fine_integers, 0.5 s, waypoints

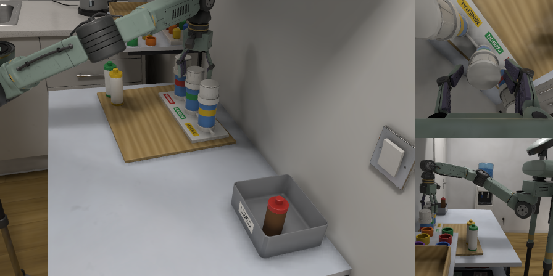R 813 22 165, 0 0 -100, -79 61 0, 82. Base. Camera 427 -1079 652, 32 78 -53, 94 -33 8
81301,2192,16509,-13804,28209,-28,8243,0,0,0

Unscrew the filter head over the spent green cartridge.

81299,2188,16532,-13778,28221,-29,4840,1,2,0
